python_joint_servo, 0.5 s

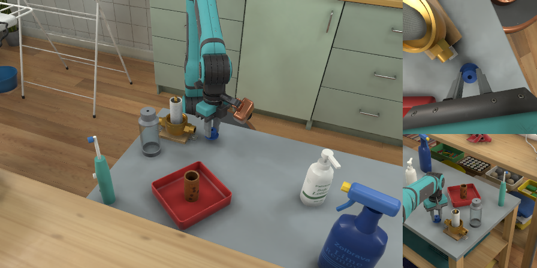R joints -47 -14 125 0 68 -40, 358 314 40, 0 0 -100, -100 5 0, 29. Camera 1043 818 713, -61 -49 -63, -64 77 2
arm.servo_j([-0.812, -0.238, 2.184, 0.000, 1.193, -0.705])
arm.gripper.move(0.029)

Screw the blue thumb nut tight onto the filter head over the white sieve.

arm.servo_j([-0.786, -0.283, 2.004, 0.005, 1.415, -1.753])
arm.gripper.move(0.019)
